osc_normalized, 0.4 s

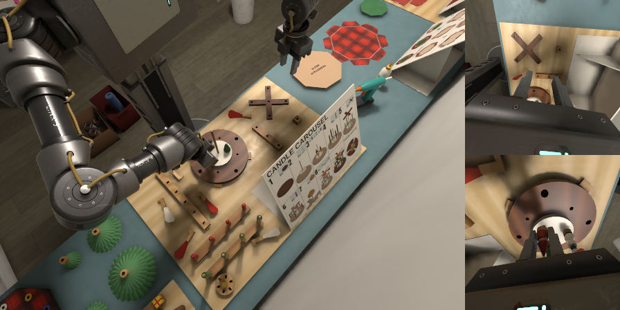R 391 -124 94, 3 26 -97, -99 12 0, 22. L 450 240 280, 0 0 -100, 96 -28 0, 40. Base. Camera 712 -303 877, -31 28 -91, 77 63 -7

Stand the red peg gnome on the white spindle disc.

[-0.003, 0.048, -0.025, -0.017, -0.010, -0.014, 0.97, 0.000, 0.000, 0.000, 0.000, 0.000, 0.000, 0.28, 0.000, 0.000, 0.000]
